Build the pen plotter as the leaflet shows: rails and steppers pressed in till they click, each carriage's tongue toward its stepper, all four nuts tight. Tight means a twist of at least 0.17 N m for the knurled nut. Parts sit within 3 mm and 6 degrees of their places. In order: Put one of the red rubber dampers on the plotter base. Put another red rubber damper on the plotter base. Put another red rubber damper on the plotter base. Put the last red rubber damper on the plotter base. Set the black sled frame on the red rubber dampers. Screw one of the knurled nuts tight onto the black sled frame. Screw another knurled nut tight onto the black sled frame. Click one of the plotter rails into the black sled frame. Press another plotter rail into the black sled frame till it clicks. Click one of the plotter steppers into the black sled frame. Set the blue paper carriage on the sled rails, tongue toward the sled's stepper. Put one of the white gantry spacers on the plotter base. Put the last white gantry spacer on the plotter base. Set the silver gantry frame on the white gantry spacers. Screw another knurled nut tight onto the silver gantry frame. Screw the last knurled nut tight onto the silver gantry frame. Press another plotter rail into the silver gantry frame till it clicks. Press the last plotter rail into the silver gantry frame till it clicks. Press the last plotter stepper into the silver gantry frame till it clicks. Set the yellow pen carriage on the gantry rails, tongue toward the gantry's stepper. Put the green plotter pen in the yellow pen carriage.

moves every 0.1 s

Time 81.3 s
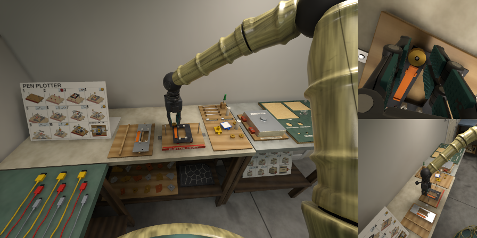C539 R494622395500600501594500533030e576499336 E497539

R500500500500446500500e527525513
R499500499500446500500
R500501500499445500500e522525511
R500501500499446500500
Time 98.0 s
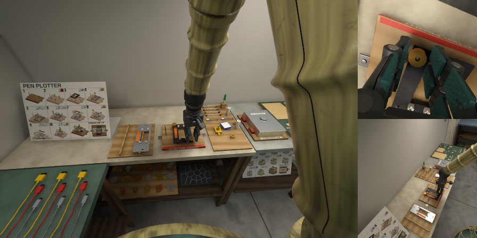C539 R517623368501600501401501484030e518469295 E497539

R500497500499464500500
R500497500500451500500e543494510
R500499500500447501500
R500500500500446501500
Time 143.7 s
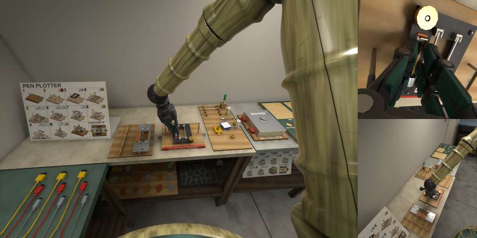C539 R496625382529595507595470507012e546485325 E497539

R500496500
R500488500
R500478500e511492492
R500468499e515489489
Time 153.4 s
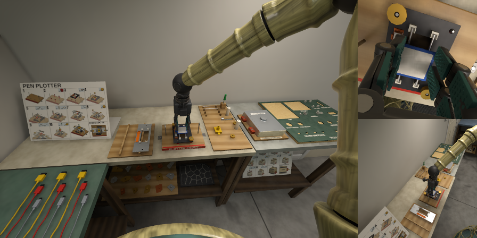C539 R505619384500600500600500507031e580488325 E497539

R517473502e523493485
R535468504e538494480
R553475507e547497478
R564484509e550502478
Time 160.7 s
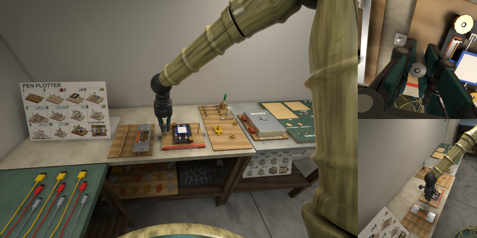C539 R484619380500600500600500507015e562487327 E497539

R500511499
R500505499
hold
hold
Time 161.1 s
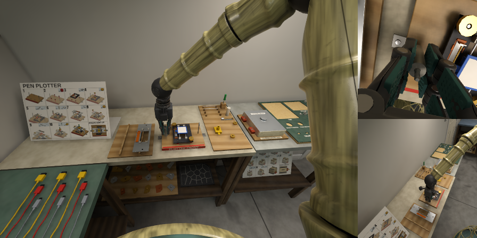C539 R484622380500600500600500507015e561488329 E497539

R499499500500500500514
R500499500500500500513
R500500500
hold
hold
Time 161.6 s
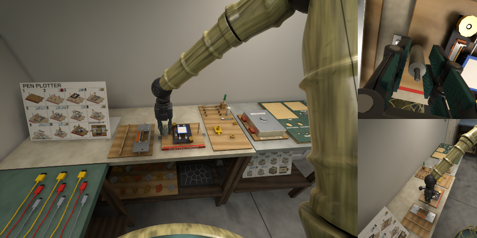C539 R484622380500600500600500507028e561488329 E497539

hold
R500491500
R500481500
R500471499
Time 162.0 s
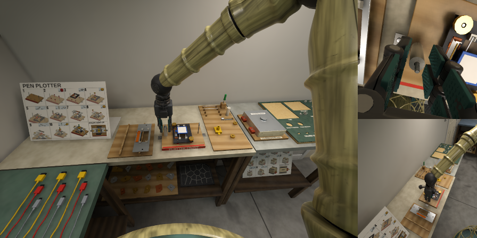C539 R484617380500600500600500507028e562486327 E497539

R502467500e514490488
R516471508e523494491
R532480517e531499494
R547489524e539504497
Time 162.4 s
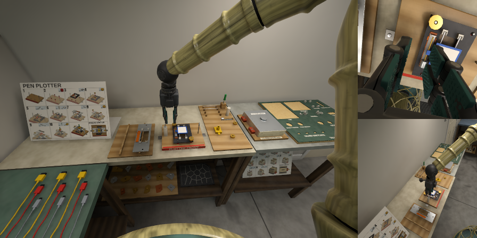C539 R493606384500600500600500507028e572483322 E497539

R557495528e543508498
R561499530e542510499
R561502530e540512499
R561502530e539514499
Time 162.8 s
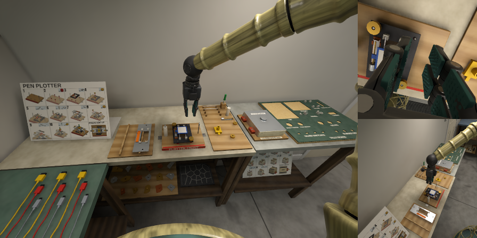C539 R519605397499600500600501507028e590488322 E497539

R560503529e536515499
R561503530e534515499
R561503530e532516499
R560503530e529517499
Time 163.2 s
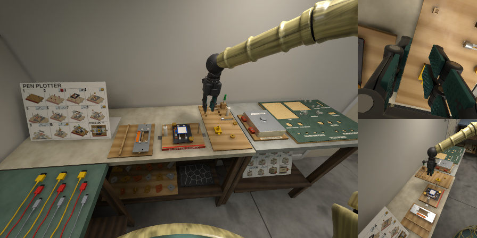C539 R546607410499600500600501507028e606495321 E497539

R559503530e526518500
R557504528e523517501
R552505526e520516501
R545506522e516516503
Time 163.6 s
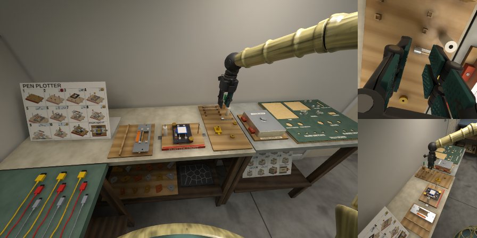C539 R570609421499600500600501507028e617503321 E497539

R537507519
R525507513
R513506507
R505503503
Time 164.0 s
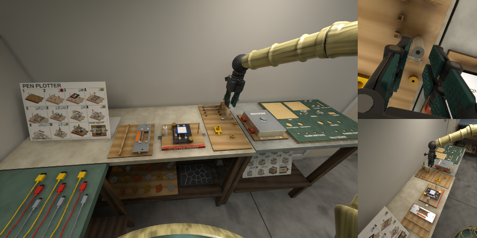C539 R579611426499600500600501507028e621508323 E497539

hold
hold
hold
hold
R499507499
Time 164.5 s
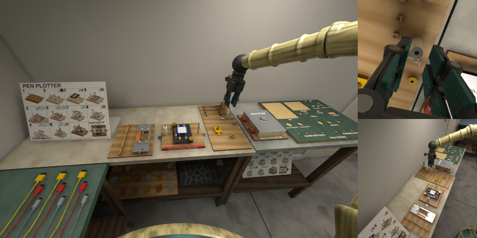C539 R580612426500600500600500507028e621508323 E497539

R499514499
R499522500
R499525500e502512508
R499522499
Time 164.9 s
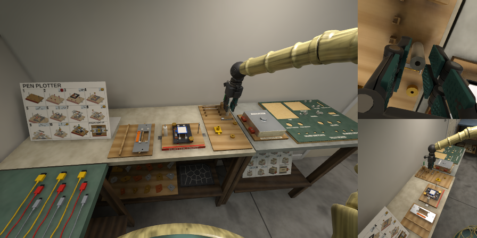C539 R580621426500600500600500507028e621511325 E497539

R500515500
hold
R499501499
hold
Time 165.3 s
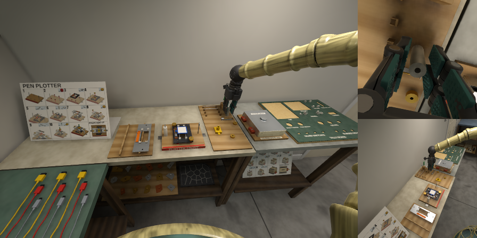C539 R580624426500600500600500507028e621513326 E497539

hold
R500500500500500500472
hold
hold
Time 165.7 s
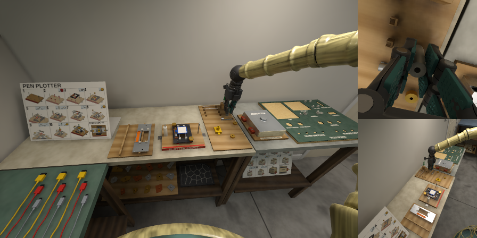C539 R580624426500600500600500507016e621513326 E497539

hold
hold
hold
R498492499
R495484497
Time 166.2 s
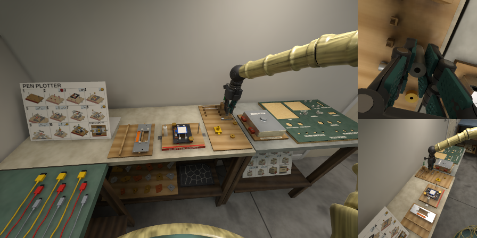C539 R580623426500600500600500507015e621512326 E497539

R485476487
R473473477
R463473470e493475484
R456476465e491476484
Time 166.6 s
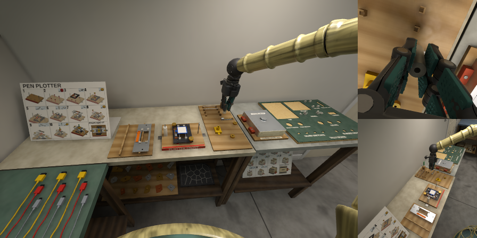C539 R569613418500600501600500507015e619503320 E497539

R455480463e489476485
R456483463e487477487
R457485464e486479489
R456487464e484480489
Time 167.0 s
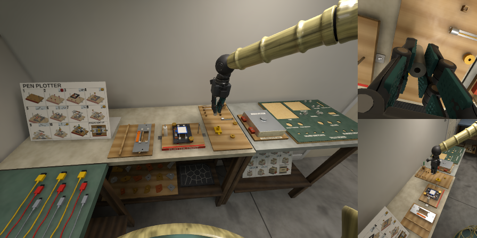C539 R550605402500600501600500507015e613493314 E497539

R458488465e483481490
R460489466e483483491
R464492470e484486494
R471496476e486489496
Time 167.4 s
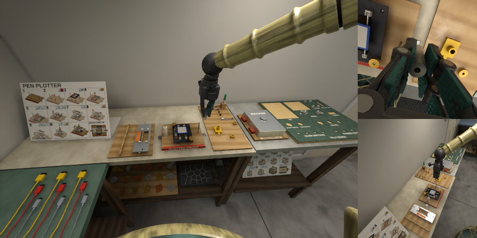C539 R533601388501600501600499507015e605485310 E497539

R480501484e491494499
R488503491
hold
hold
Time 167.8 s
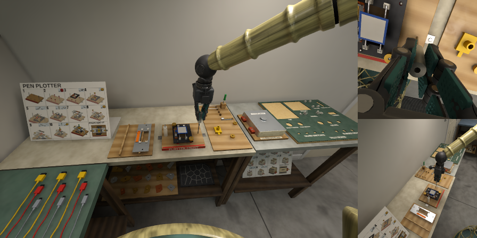C539 R528602383500600500600500507015e602483310 E497539

R500500500
hold
hold
R499501500
R499502499
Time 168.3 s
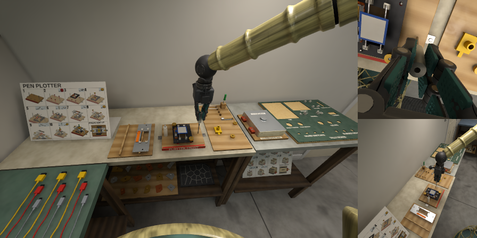C539 R528602383500600500600500507015e602483310 E497539

R500504499
R500505500
R500505500
R499505500
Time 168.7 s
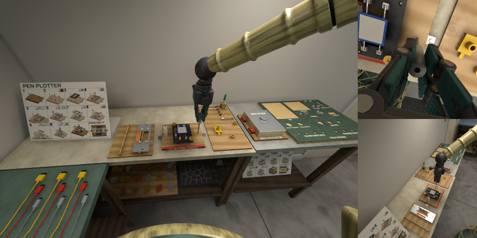C539 R527604383500600500600500507015e601484311 E497539

hold
hold
hold
R500507499
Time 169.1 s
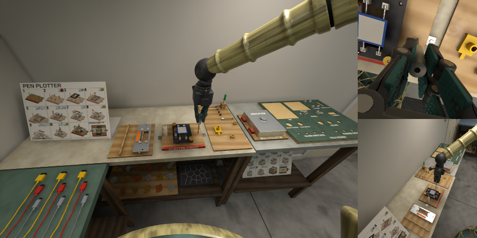C539 R527605383500600500600500507015e601484312 E497539

R500515499
R500524500e496508511
R500527500e495509513
R500528500e494509513
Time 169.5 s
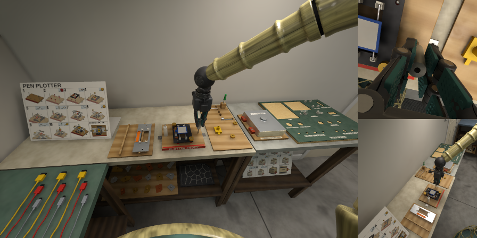C539 R527614383500600500600500507015e599486316 E497539

R499524500e494507512
R499517500e496506508
R500510500
R500504499
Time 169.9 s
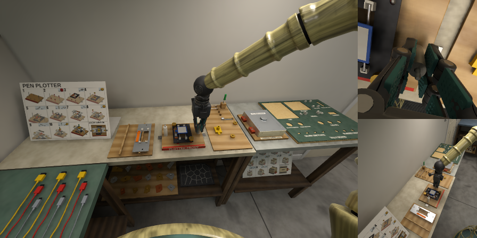C539 R527622383500600500600500507015e597489320 E497539

hold
hold
hold
R500500500500500500514
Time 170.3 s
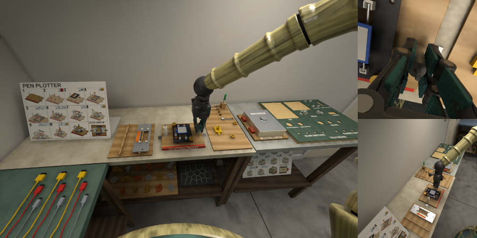C539 R527622383500600500600500507015e597489320 E497539

hold
hold
hold
R499495500
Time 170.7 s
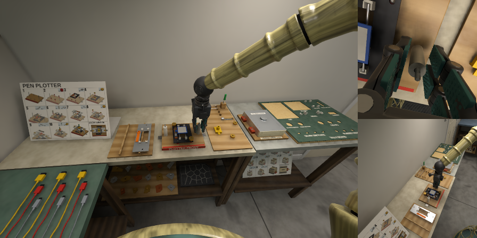C539 R527622383500600500600500507029e597489320 E497539

R499486500
R500480500
R500480500
R500487500
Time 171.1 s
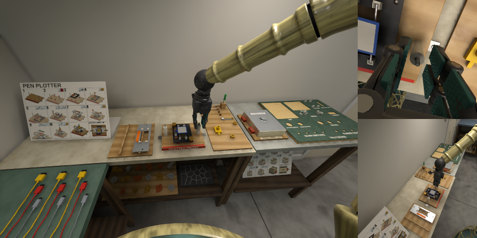C539 R527614383500600500600500507029e598486316 E497539

R499494500
hold
R500500500
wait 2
R500492500500500500540e504499498
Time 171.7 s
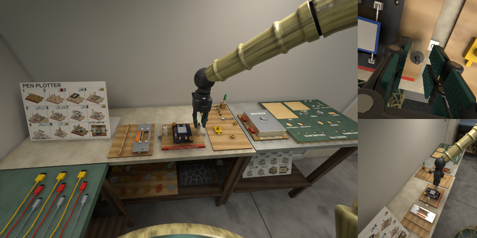C539 R527614383500600500600500507029e598486315 E497539

R499483500500500500540e506497494
R500475499500499500540e507494489
R498471499500496500540e507494488
R490476499500487500538e505499496
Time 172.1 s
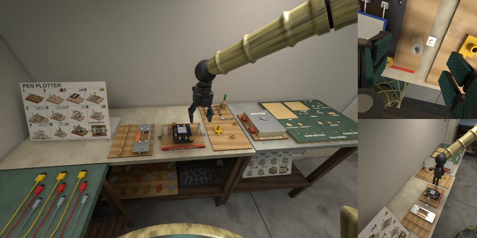C539 R527604383500600501600500510085e601484311 E497539

R479487498500477500500e500506507
R461498497500469500500e489510518
R447505496500466500500e477512527
R439510494500468500500e468513530
